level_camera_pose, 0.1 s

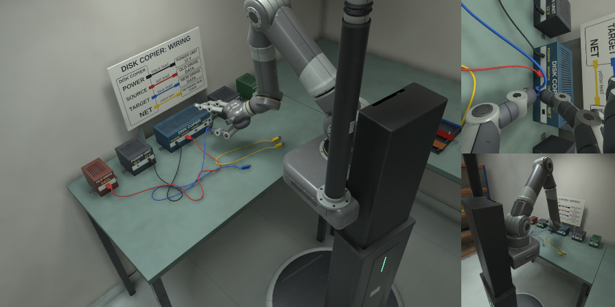R -154 957 1231, -80 56 22, -40 -77 50, 3, tips 0 -15 176, 30 106 171, 0 12 178, -30 94 176. Base. Camera 1082, -6 67 74, 100 9 0
R461739558420556522460423550003t500500500i500500500m500500500r500500500 B500500500

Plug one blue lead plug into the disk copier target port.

R459744563410541512467415542000t500512495i500502498m500481491r500501500
